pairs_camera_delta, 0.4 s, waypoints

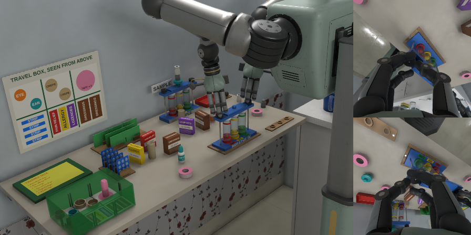R 288 -83 1766, -11 92 37, -28 33 -90, 23, tips 0 -13 144, 23 -1 140, 0 28 149, -23 0 140. L 162 -26 1666, 21 93 32, 9 -34 94, 23, tips 0 15 144, 23 -1 141, 0 -26 148, -23 -1 141. Base. Camera 1759, -6 -90 -42

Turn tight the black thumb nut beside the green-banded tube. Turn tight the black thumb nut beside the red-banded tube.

R: position x=-4 y=-2 z=-5 rotation rx=-2.2 ry=-36.7 rz=-17.1 grip=+9 thumb thumb_x=+0 thumb_y=-8 thumb_z=+0 index index_x=+0 index_y=+13 index_z=+3 middle middle_x=+0 middle_y=+4 middle_z=-2 ring ring_x=+0 ring_y=+13 ring_z=+3 | L: position x=-2 y=-2 z=-7 rotation rx=-2.7 ry=-36.4 rz=-16.9 grip=+10 thumb thumb_x=+0 thumb_y=+9 thumb_z=+0 index index_x=+0 index_y=-13 index_z=+3 middle middle_x=+0 middle_y=-5 middle_z=+0 ring ring_x=+0 ring_y=-13 ring_z=+3 | base forward=+0 left=+1 turn_left=+0.0
